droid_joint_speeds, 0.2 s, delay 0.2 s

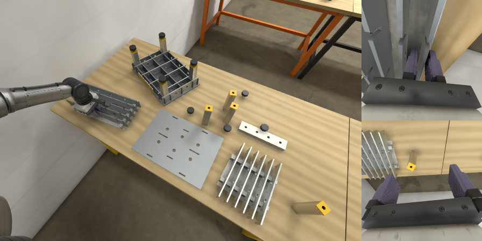R joints -32 127 15 101 119 -64 20, 480 -450 310, 0 0 -100, 0 -100 0, 94. L joints 85 73 -120 81 95 -55 -82, 447 582 48, 0 0 -100, -100 -2 0, 18. Torso joints 373. Base. Head 23 60. Camera 221 26 705, 46 19 -87, 39 -92 0

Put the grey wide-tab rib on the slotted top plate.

[0.00, 0.00, 0.00, 0.00, 0.00, 0.00, 0.00, 0.00, -0.01, 0.00, 0.00, -0.01, 0.00, 0.01, 0.00, 1.00, 0.000, 0.000, 0.000, 0.00, 0.00, 0.00]
